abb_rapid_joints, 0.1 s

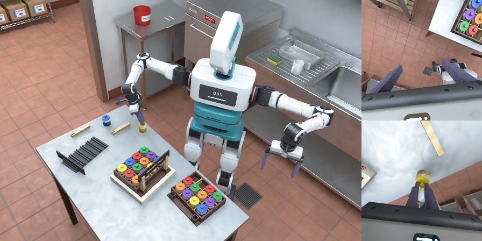R joints 106 117 -108 128 -83 94 -99, 204 -423 76, -10 24 -97, -93 -36 0, 17. L joints 115 66 -96 98 103 -106 32, 432 378 249, 0 0 -100, -1 -100 0, 128. Torso joints 398. Base. Camera 1437 205 1406, -69 -22 -69, -33 94 4
T_ROB_R: MoveAbsJ [106.1,117.4,-108.5,127.7,-83.5,93.8,-99.0], vmax, fine, tool0;
T_ROB_R: g_MoveTo 16.5;
T_ROB_L: MoveAbsJ [115.5,66.4,-96.1,97.8,102.7,-105.5,32.2], vmax, fine, tool0;
T_ROB_L: g_MoveTo 128.0;
Set_torso [398.4];
Set_base [0.0,0.0,0.0];

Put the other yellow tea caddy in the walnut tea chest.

T_ROB_R: MoveAbsJ [106.2,117.4,-106.8,128.0,-82.5,95.2,-98.6], vmax, fine, tool0;
T_ROB_R: g_MoveTo 0.1;
